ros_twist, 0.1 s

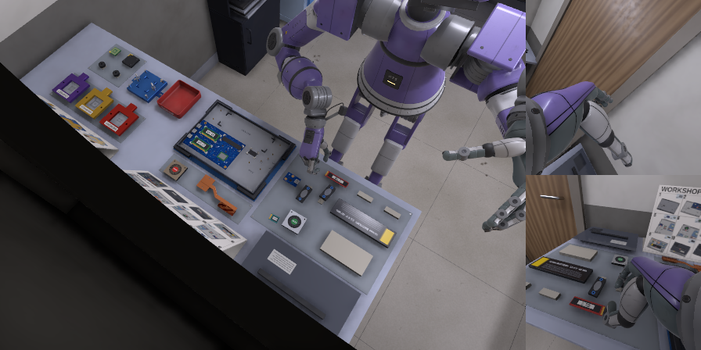R 320 -49 59, 0 47 -88, 100 0 0, 17, tips 17 24 106, 17 70 108, 6 43 74, -10 40 66. L 487 247 576, 79 -56 -24, -56 -83 5, 96, tips 15 12 123, 21 -106 124, 4 -106 125, -13 -107 122. Base. Camera 848 133 1089, -35 -28 -90, -58 81 -3

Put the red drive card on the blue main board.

right_twist: {linear: {x: -0.033, y: 0.207, z: -0.047}, angular: {x: -0.35, y: -0.02, z: 0.07}}
right_gripper: {position: 0.018}
right_thumb: {thumb_x: 0.000, thumb_y: 0.000, thumb_z: 0.000}
right_index: {index_x: 0.000, index_y: 0.000, index_z: 0.000}
right_middle: {middle_x: 0.000, middle_y: 0.000, middle_z: 0.000}
right_ring: {ring_x: 0.000, ring_y: 0.000, ring_z: 0.000}
left_twist: {linear: {x: 0.000, y: 0.000, z: 0.000}, angular: {x: 0.00, y: 0.00, z: 0.00}}
left_gripper: {position: 0.096}
left_thumb: {thumb_x: 0.000, thumb_y: 0.000, thumb_z: 0.000}
left_index: {index_x: 0.000, index_y: 0.000, index_z: 0.000}
left_middle: {middle_x: 0.000, middle_y: 0.000, middle_z: 0.000}
left_ring: {ring_x: 0.000, ring_y: 0.000, ring_z: 0.000}
cmd_vel: {linear: {x: 0.000, y: 0.000}, angular: {z: 0.00}}
